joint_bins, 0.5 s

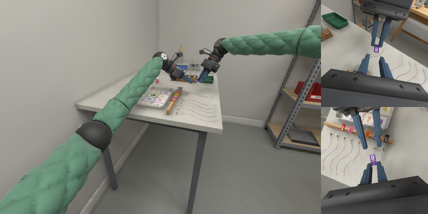R joints -40 123 33 80 145 -76 102, 817 -557 91, 8 49 -87, 99 -16 0, 15. L joints 79 -19 -47 49 88 -75 134, 833 -493 93, -19 -80 -56, -97 24 -1, 28. Torso joints 356. Camera 147 -41 343, 82 -32 -47, -37 -93 0

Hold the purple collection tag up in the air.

130 127 126 129 127 133 135 25 136 122 116 117 138 139 129 65 129
